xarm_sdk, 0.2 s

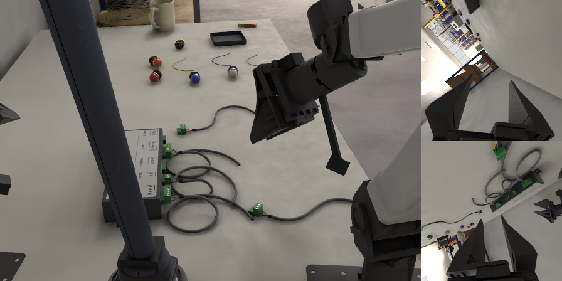R 277 -141 954, 34 72 -60, -78 57 24, 38. L 268 300 960, 96 -7 -27, -12 76 -63, 75. Camera -453 -134 1346, 87 9 -48, 9 -100 -3
right.set_servo_cartesian([277.0, -140.7, 953.5, 158.0, 49.8, -143.3])
right.set_gripper_position(427)
left.set_servo_cartesian([268.0, 300.0, 959.8, -113.1, 46.4, -111.6])
left.set_gripper_position(850)

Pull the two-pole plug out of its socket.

right.set_servo_cartesian([273.4, -107.1, 947.3, 165.4, 46.2, -124.8])
right.set_gripper_position(420)
